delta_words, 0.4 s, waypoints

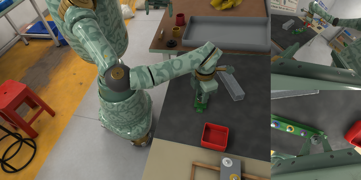R 154 634 490, -1 100 0, 25 1 -97, 35. L 34 483 933, -3 28 -96, -95 -32 -6, 110. Base. Camera 682, -14 74 66, 98 18 0

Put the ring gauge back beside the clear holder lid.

R left 2 up 1 away 1 ccw 52 close 10 L right 0 B500500500
